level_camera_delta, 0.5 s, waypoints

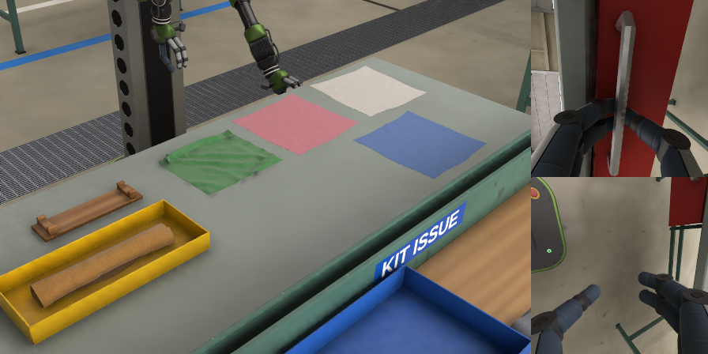R -282 884 2036, 35 87 -35, 61 -50 -61, 44, tips 0 -31 146, 12 30 147, -12 30 146. L 143 988 2013, 67 21 -71, -14 98 15, 0, tips 0 7 145, 12 -4 145, -12 -4 145. Base. Camera 1724, 1 54 84, 100 -2 0

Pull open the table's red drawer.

Rt500499500i500500500m500500500 L499500501t500473481i500521488m500521487 B500500500
